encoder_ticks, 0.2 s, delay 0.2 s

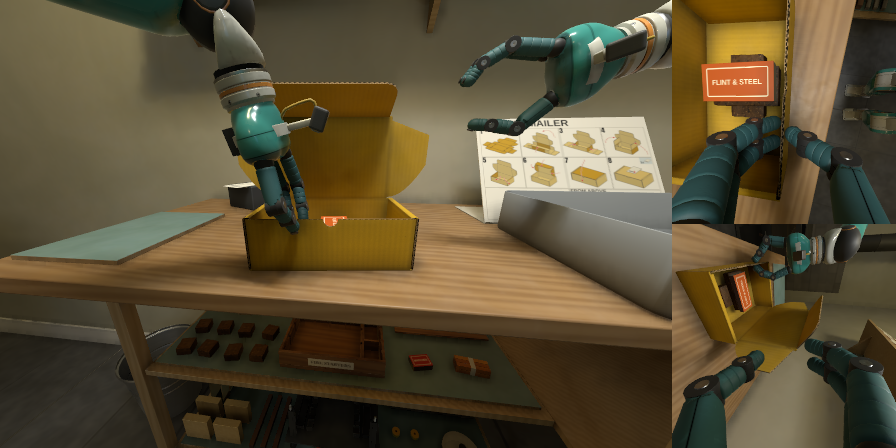R joints 60 78 -25 93 141 -54 -67, 567 -210 244, 31 90 -30, -2 32 95, 46, tips 0 -31 146, 12 30 147, -12 34 147. L joints 111 58 -85 108 -86 64 -107, 499 59 81, 14 -24 -96, -99 0 -15, 4, tips 0 10 144, 12 -12 146, -12 -11 146. Torso joints 430. Base. Head 0 17. Camera 196 -1 170, 96 0 -30, 0 -100 0
2735,2935,1759,3104,3651,1431,1291,46,0,-31,146,12,30,147,-12,34,147,3312,2710,1078,3273,1068,2777,826,4,0,10,144,12,-12,146,-12,-11,146,430,0,0,2048,2047,2244

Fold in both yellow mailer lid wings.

2890,3022,1578,3145,3554,1503,1805,30,0,-23,145,12,24,146,-12,24,146,3314,2842,1153,3283,1192,2806,695,29,0,23,145,12,-23,147,-12,-22,147,430,0,0,2048,2047,2244
